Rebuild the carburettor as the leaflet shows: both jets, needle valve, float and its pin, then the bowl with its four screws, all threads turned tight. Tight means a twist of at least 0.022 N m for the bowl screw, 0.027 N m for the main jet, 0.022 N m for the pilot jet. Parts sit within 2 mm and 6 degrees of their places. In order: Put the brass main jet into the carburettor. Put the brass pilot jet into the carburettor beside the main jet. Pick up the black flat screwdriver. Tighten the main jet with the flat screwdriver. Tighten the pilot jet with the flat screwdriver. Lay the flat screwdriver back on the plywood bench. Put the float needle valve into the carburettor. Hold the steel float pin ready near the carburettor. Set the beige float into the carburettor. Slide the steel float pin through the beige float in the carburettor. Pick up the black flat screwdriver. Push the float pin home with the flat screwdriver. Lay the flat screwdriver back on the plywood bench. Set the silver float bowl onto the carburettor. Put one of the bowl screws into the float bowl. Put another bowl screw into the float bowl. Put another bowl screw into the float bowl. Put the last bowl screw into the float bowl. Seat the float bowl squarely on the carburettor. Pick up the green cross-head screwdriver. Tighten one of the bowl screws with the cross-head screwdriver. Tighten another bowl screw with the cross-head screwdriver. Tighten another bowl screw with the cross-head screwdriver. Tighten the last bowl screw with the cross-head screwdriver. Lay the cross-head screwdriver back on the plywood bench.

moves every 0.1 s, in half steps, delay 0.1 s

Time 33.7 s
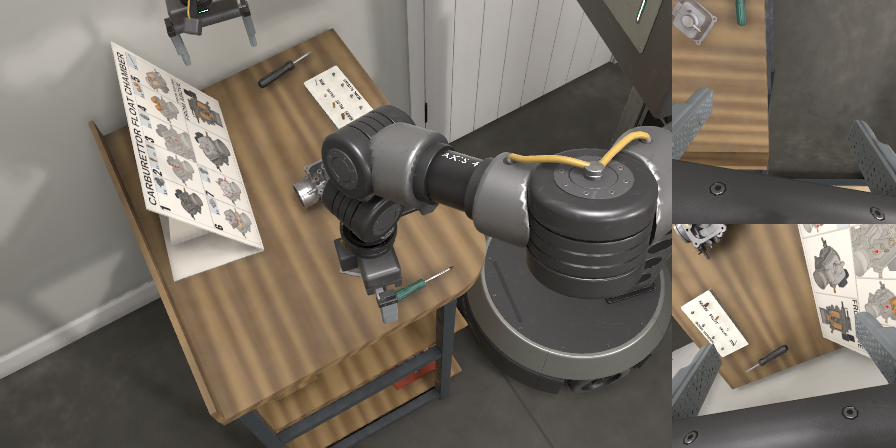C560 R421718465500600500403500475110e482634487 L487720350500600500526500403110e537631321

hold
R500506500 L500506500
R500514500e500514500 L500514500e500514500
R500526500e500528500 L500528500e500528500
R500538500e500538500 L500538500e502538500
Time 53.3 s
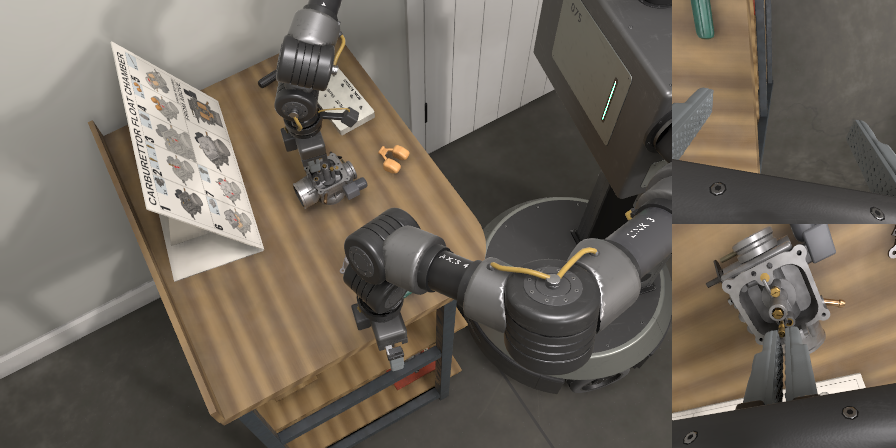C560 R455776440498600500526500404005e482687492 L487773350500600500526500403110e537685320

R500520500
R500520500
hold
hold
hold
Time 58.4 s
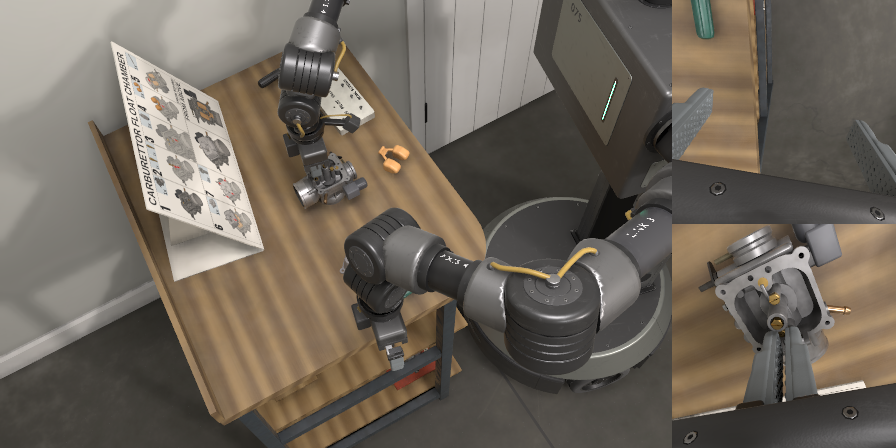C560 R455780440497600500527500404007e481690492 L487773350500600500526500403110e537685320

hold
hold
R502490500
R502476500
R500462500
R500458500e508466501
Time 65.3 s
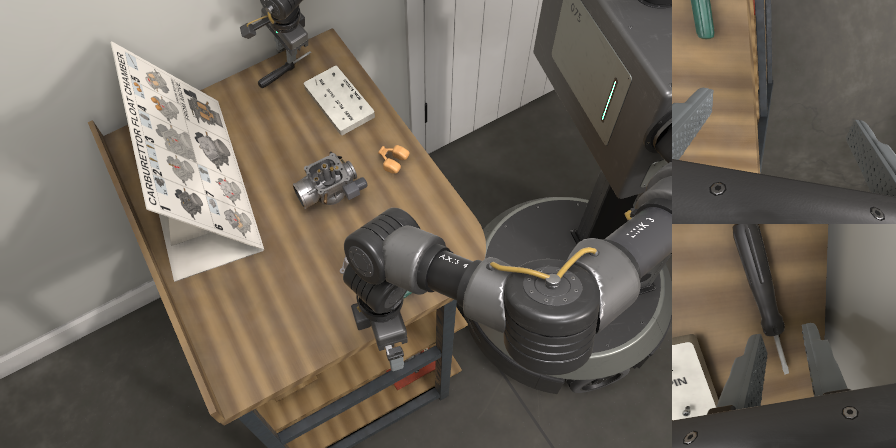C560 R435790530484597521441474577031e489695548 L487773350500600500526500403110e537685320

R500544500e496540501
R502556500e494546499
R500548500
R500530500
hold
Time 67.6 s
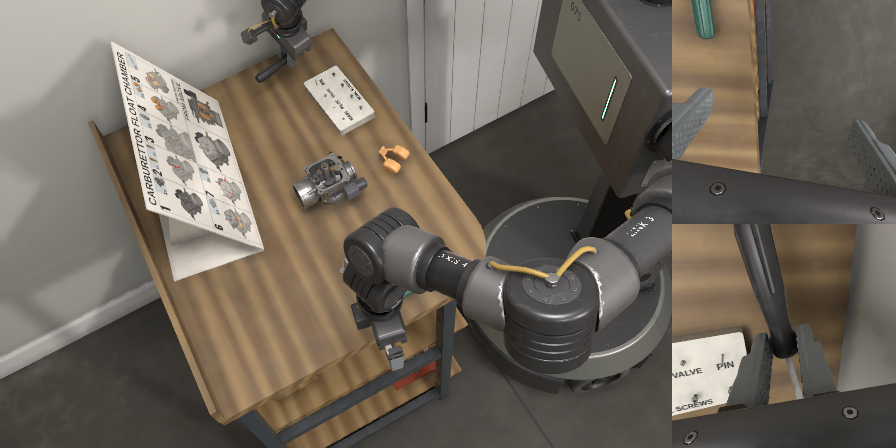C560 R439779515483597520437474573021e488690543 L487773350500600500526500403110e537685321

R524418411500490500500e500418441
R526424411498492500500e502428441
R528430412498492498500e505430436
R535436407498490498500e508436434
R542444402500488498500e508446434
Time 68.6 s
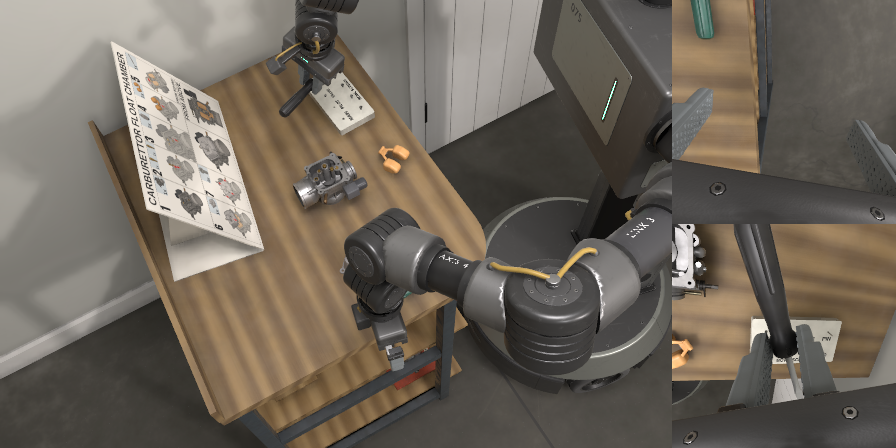C560 R458754471480597516425474561021e490663514 L487773350500600500526500403110e537685321

R572506405500486500500
R575516408500486500500
R577526412500486498500
R579540421498486498500
R578552429500486500500
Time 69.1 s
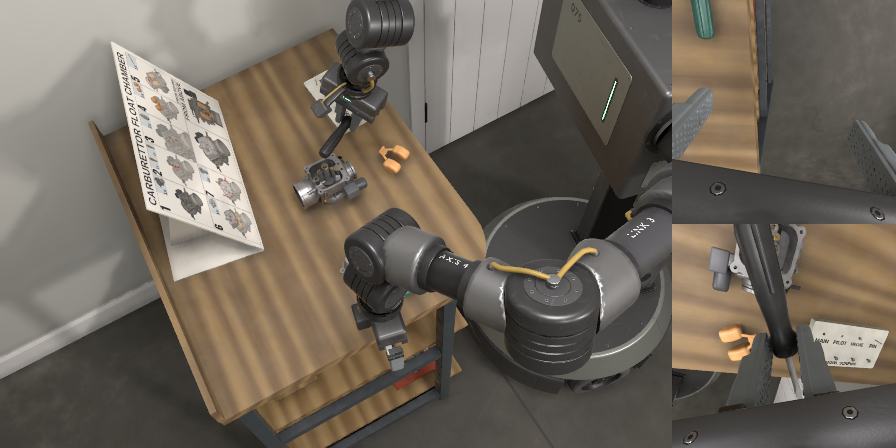C560 R477759447479597514418475551021e491663491 L487773350500600500526500403110e537685321

R578566439500488500500
R575574446500488500500e502544419
R574580452498490500500e504552421
R573584456500488500500e509558418
R571584458500490500500e513564417
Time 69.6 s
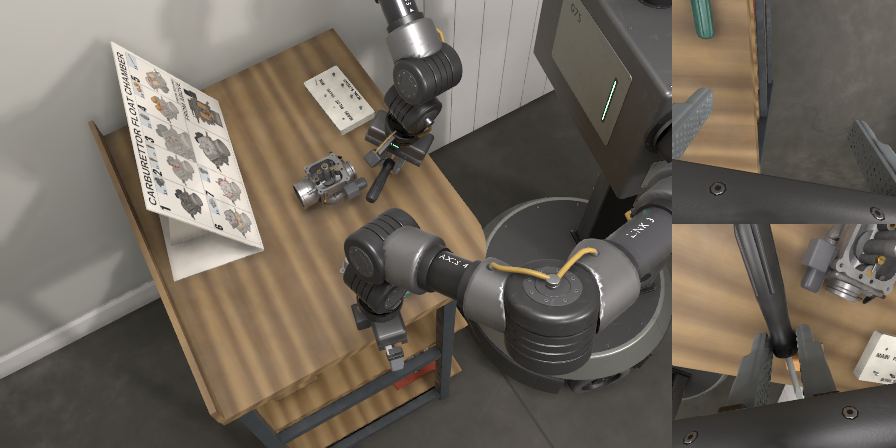C560 R495777433477597512413475543021e492675470 L487773350500600500526500403110e537685321

R566578463500490502500
R554564469498492502500
R541546477498494500500
R521524487
R509510496500498500500
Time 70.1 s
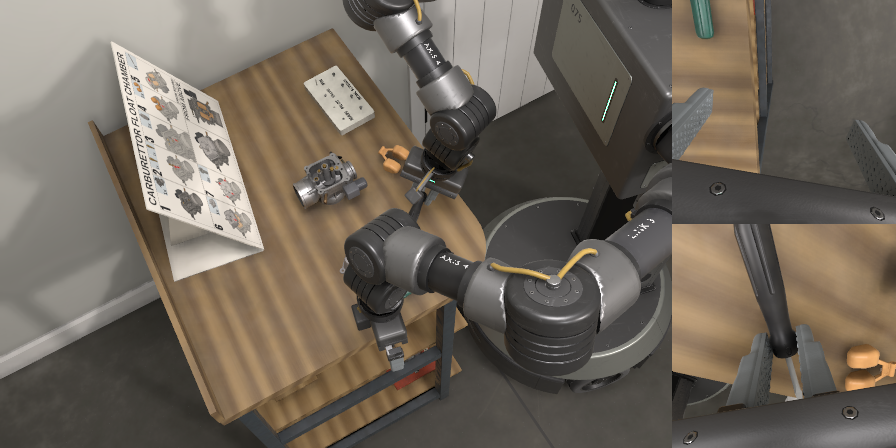C560 R507791426476597510411474538021e494686458 L487773350500600500526500403110e537685321

hold
hold
hold
R500522502
R500542502
R500548502
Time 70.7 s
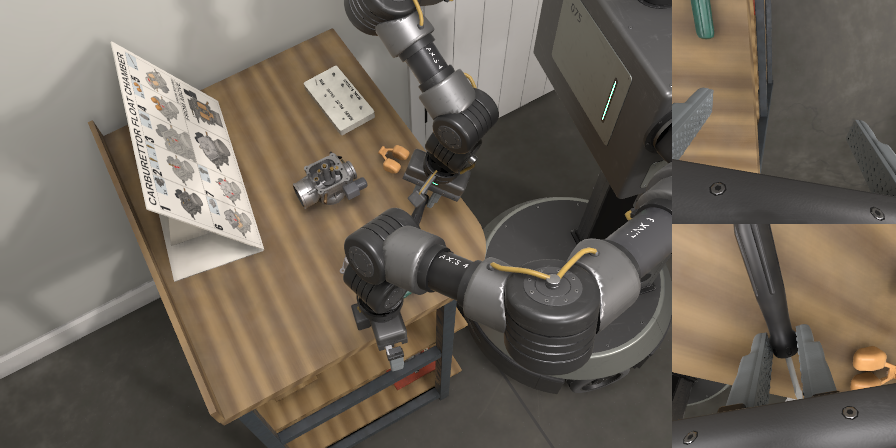C560 R507793426476597510411474537021e495688456 L487773350500600500526500403110e537685321

R498536500
R500520500
R500508500500500500510
hold
hold
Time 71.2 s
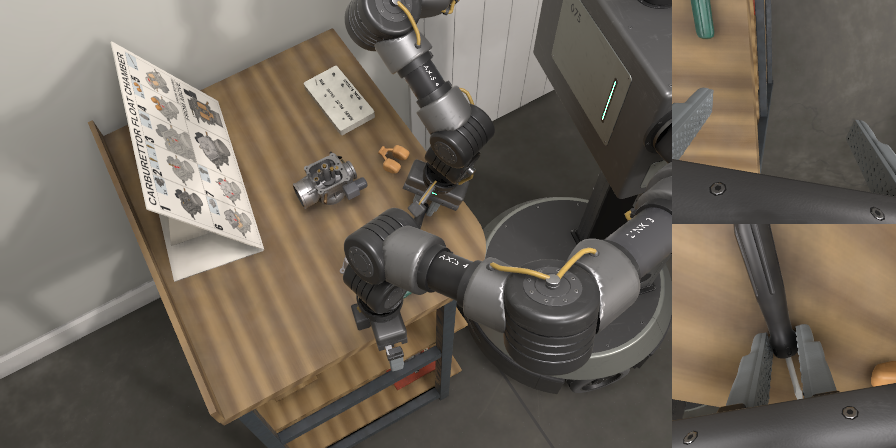C560 R507801426476597510411474537031e494695455 L487773350500600500526500403110e537685321

hold
hold
hold
R502476500 L506504521500516500460
R502454502500500500511 L512510545500536500460
R498442510 L519516573500560500460
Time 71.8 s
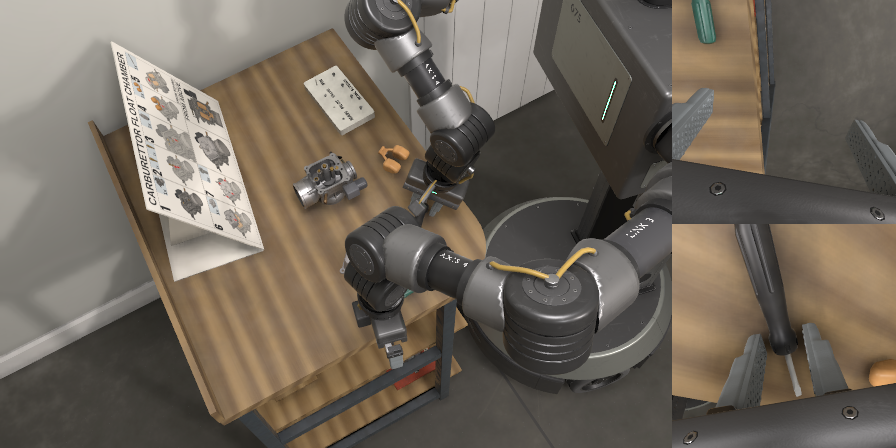C560 R507798426476597510411474537031e494694455 L488774352500600500520500402102e537685321

R492448521498500498500 L524520592500578500460
R480446541497500493500e478448563 L527524610500592500460e462496552
R469442561496500489500 L530526617500598500500e458496564
R459430582495502485500 L531526619500600500500e457496571
R454420595493500482500 L533528622500600500500
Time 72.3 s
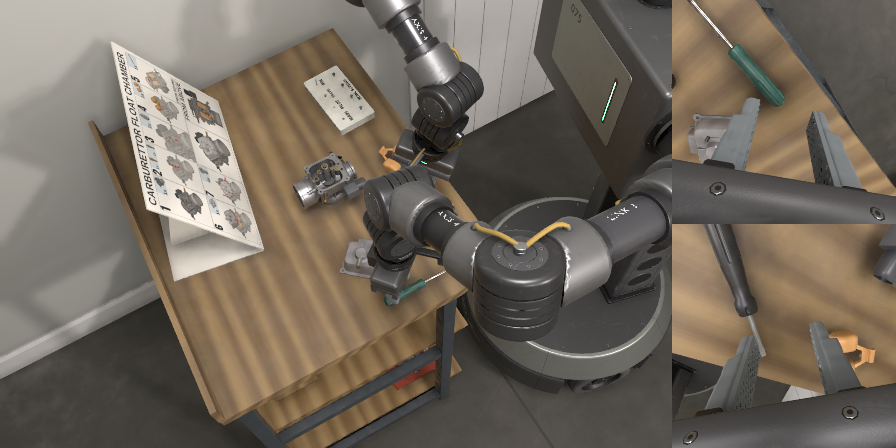C560 R502782437482598507409481538042e489678474 L495780379500600500444500417040e527684334

R452412599493500482500 L531526619500600500500
R452414599495500483500 L531526619500600498500
R452416595495500483500 L532526617500600498500e461504603
R457422590495500485500 L532526617500598500500
R467438571496500489500e525468610 L531524611500592500500
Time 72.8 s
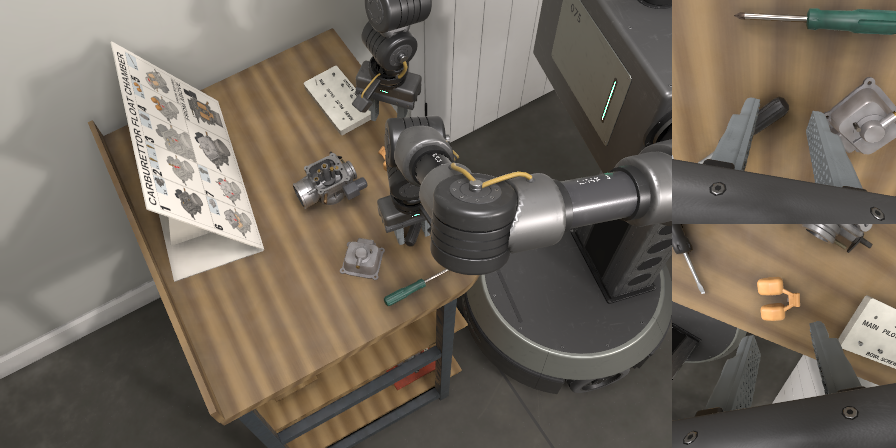C560 R491761461496600501408496538042e489666515 L503787408500600499401500488040e517686358

R477456551497500491500 L529522601502584500500
R488476524 L521518577502568500500
L515514553502548500500
L507508528500524500500
hold
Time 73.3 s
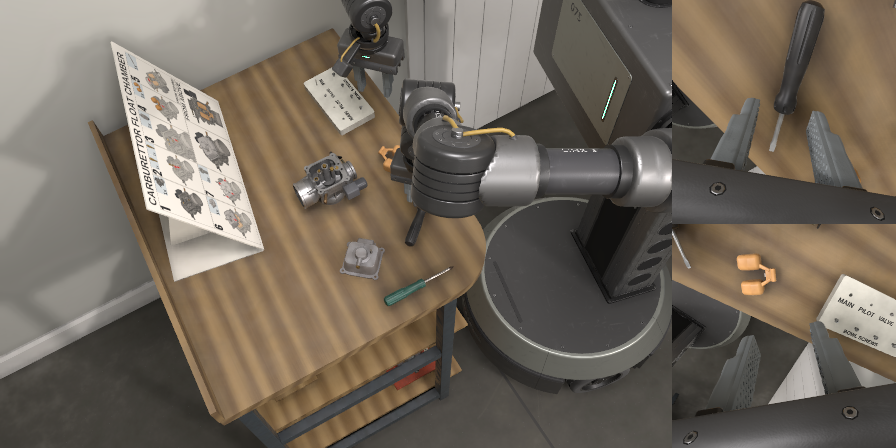C560 R487756467500600500408500538042e492663525 L508791426500600500407500538040e514688375

L500500500500502500500
hold
hold
hold
L500522502500496500500
L497546504500494500500
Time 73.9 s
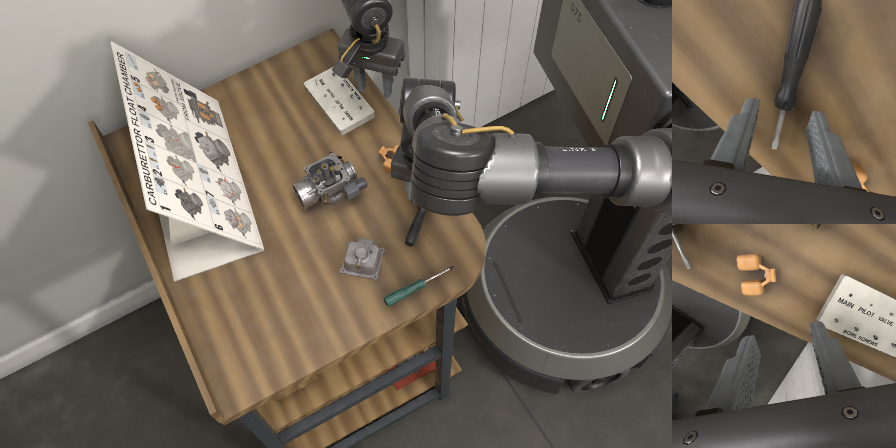C560 R487756467500600500408500538042e492663525 L508791426500600500408500539040e514688375

L500560502
L498552500
L500532500
hold
hold
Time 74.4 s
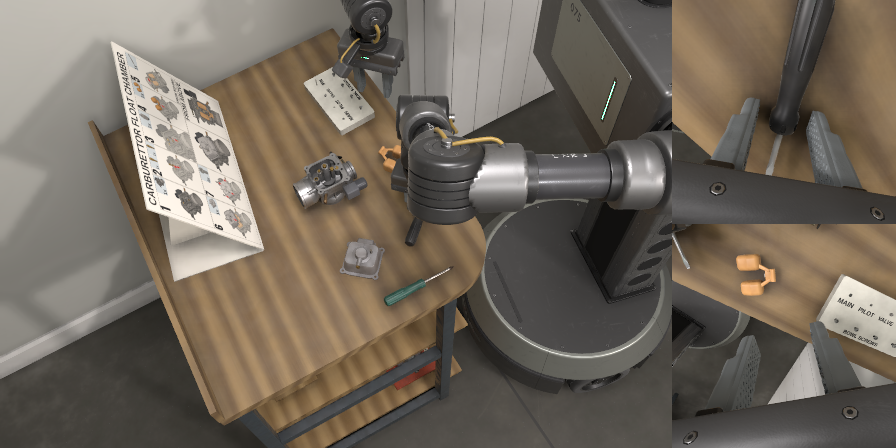C560 R487756467500600500408500538042e492663525 L507802426500600500407500536040e512697376

hold
hold
L500500500500500500460
hold
hold
hold
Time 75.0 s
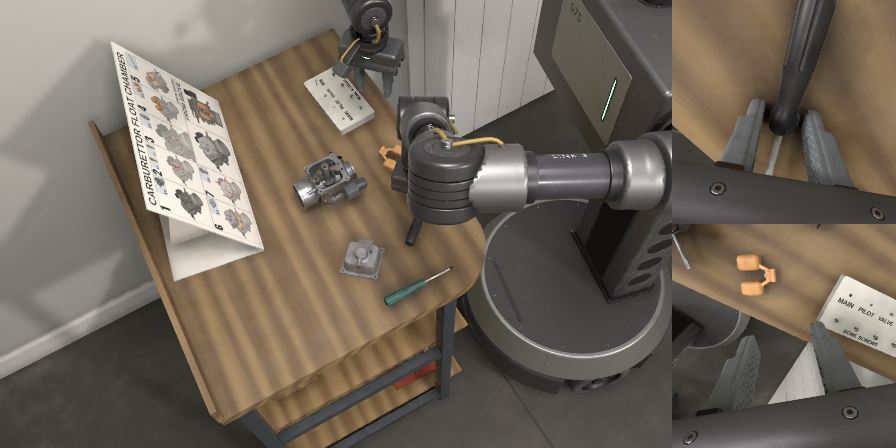C560 R487756467500600500408500538042e492663525 L507802426500600500407500536023e512698377

hold
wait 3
R495474493498496498500 L500480500
R489446484496490497500 L500462500502500500500e505466493
R481410470496484497500 L496454499504506503500e507458485
R478388464494478497500 L491458503507514507500e507462481
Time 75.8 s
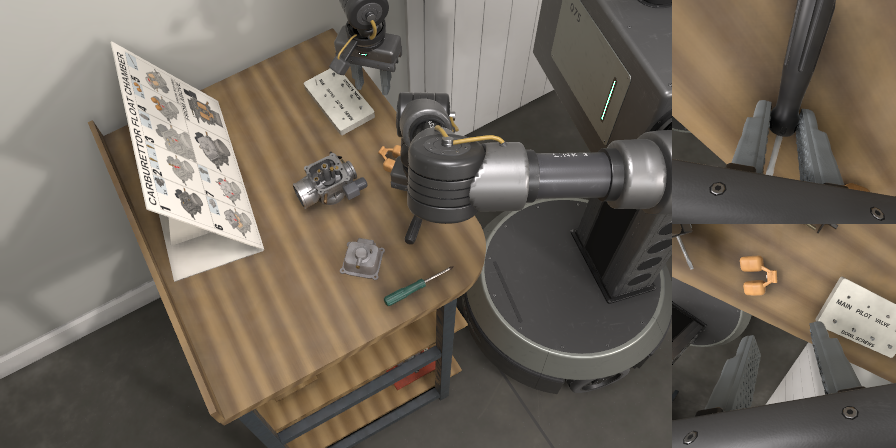C560 R486749466501600499406502534042e494659524 L507797427500600500407500536022e513693375

R473372457494474497500 L481462505514530515500
R471374456493474495500e542434467 L472464509520544522500
R470394452493472495500e541440453 L463460514525558533500
R467424447491470496500e528458446 L456452517525566541500
R460472438491464496500 L454448516524568547500
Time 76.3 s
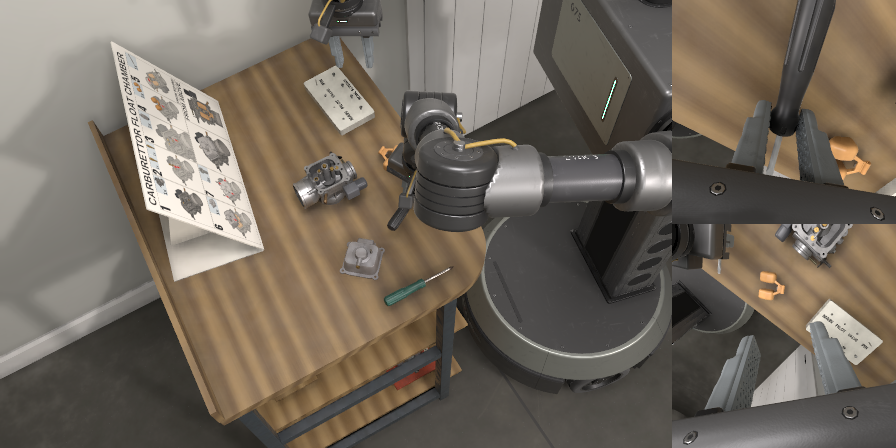C560 R479721455506600494401506513042e503644515 L501788429485597517426477564022e516686363

R455510435489460496500 L452448516521568553500
R456534439489462496500 L452448516516566558500
R466534451488470498500 L452448516513562561500e522520425
R481520472 L454444516511560565500e524526425
R496508491498494502500 L458444517508556568500
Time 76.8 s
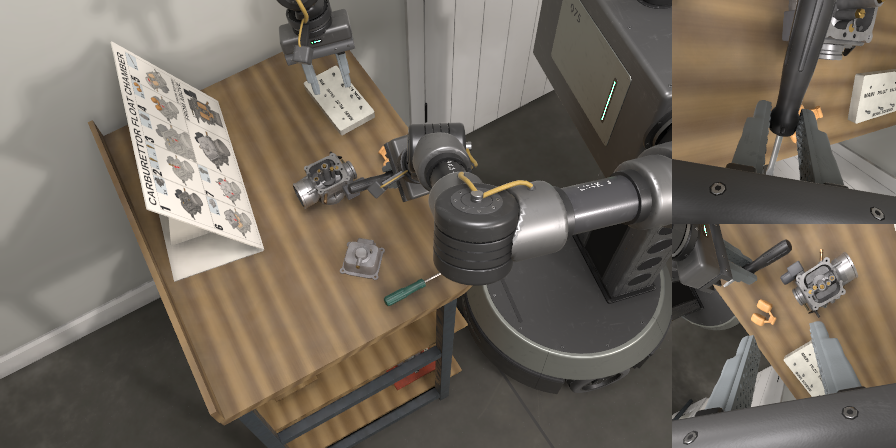C560 R470724441512598487402509483042e499649504 L489775433461580546488446583022e521689344

L459442515503550574500
R502500500 L457442515502546578500
L457442513498542579500e522570447
L457444513498536581500e520570455
L459444511496530581500e516574466
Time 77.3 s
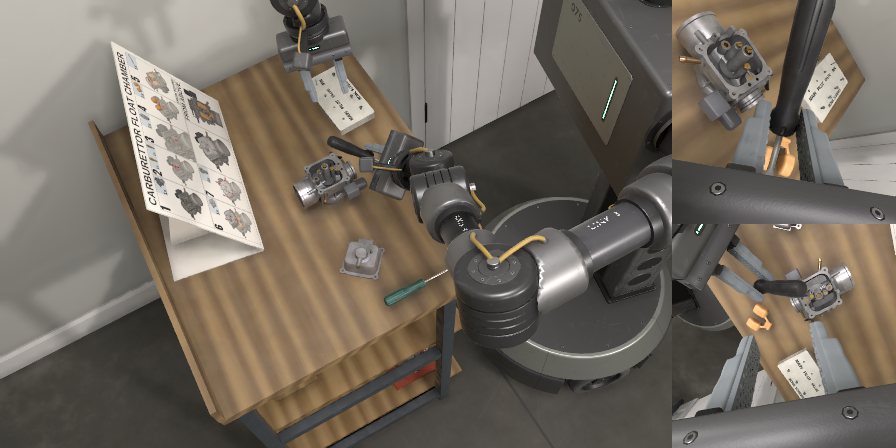C560 R469724441511599487402509482042e499649503 L479761436443548567553459575022e526702330

Re500502500 L462448509494524576500e514574478
L468454508494518566500e508560489
L479466506497510550500e505546497
L489482504499504528500
hold
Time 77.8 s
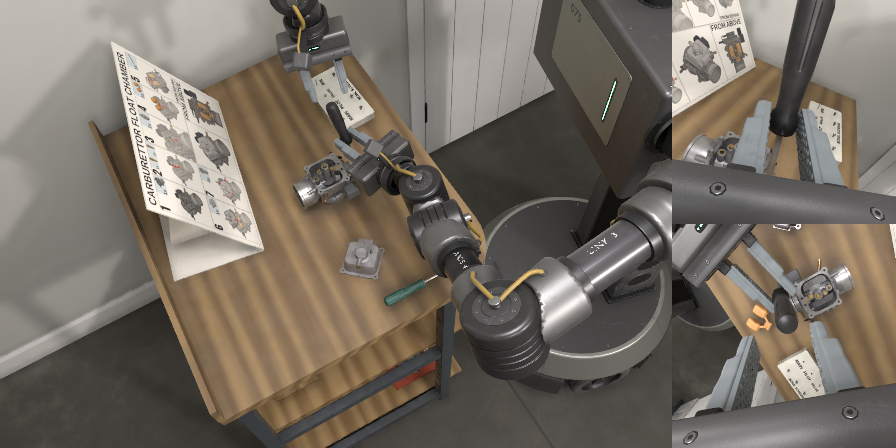C560 R469724441511599487402509482042e499649503 L471750438436518575576498565022e528715328

hold
hold
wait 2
L500500502500502500500
hold
hold
